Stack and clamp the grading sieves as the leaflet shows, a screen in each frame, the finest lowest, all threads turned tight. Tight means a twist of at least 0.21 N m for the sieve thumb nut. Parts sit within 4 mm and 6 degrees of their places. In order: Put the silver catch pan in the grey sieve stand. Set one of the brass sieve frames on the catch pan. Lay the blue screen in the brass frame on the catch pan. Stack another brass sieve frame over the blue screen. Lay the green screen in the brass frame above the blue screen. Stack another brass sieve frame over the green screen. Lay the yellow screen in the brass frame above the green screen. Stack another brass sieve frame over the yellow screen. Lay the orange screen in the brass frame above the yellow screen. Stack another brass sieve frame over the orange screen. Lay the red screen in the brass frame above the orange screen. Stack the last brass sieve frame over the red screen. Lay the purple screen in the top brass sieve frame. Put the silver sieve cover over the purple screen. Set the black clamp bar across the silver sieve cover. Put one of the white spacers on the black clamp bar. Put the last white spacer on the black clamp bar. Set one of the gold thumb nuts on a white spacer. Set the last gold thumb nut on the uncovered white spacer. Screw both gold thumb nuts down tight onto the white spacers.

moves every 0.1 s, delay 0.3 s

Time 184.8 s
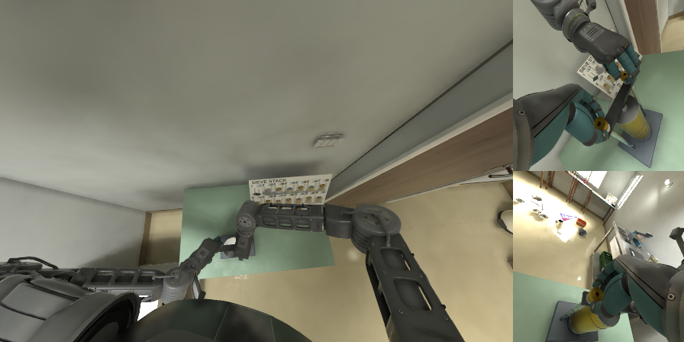C569 R494700243501600501454501411022t513528623i524565625m506564624r490540560e581618252 L459699236500600500433500426023t516473624i523435625m506434625r490460561e363607227 E514569

R501498498499538500500t506520494i499490497m500492497r500501498e529513465 L499500500500537500500t499490498
R501499497499535500500t505517495i499491497m500493497 L500500501500533500500t499491498m500505499r500499498
R501499497500532500500t505514496i499493498m500495498r500501499 L500500501500531500500r500499498
R501499498500531499500t505512497i499494499m500496499r500501499 L500500501500530500500t499492498i500505499
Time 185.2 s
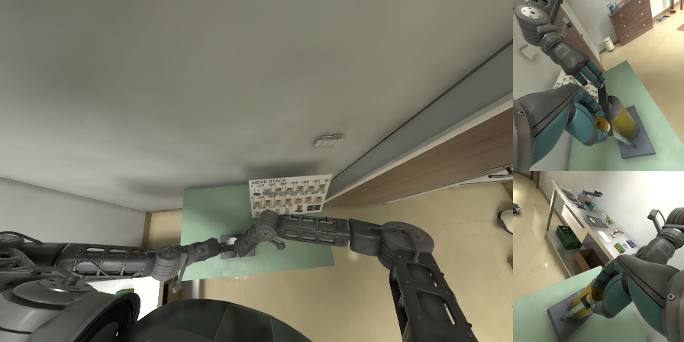C569 R494700242500600500412500453022t513528624i524565625m506564625r490542557e596621240 L459699236499600501403500478023t516472624i524434625m506434625r490459558e361599239 E514569

R501499498499531499500t505510498i499495499 L500500501500530500500t499493498i500504499m500504498r500499499
R501499498499532500500 L500500502499531500500r500499500e514496535
R501499498500533500500t505509498 L501500502499533500500t498494499m500503499
R501499498500534499500t505508498 L501500502500534501500m500504499r500500501
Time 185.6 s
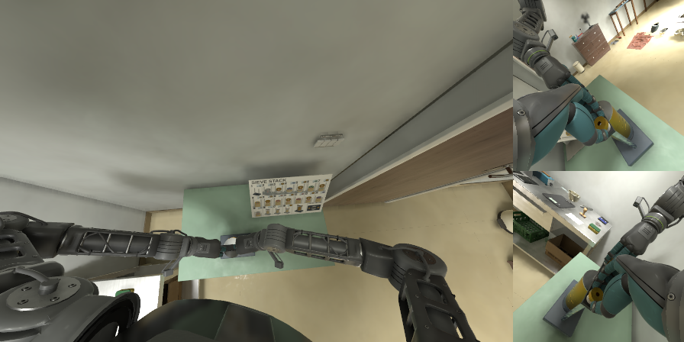C569 R494700242501600500400501495022t513528624i524566625m506565625r490543556e601627227 L459699236500600501402500520023t516472624i524434625m506434625r490458556e364597250 E514569

R500500498500540499500t505507498 L501501501500539501500t498492498i499506499
R500500498500548499500m500496499 L501501501500547501500
R500500498500554499500t503508498 L501501501500553500500t497494498i499504499r500500499e540509543
R500500498499556500500t503511497i499493498m500495498 L502501501500555500500t497495499
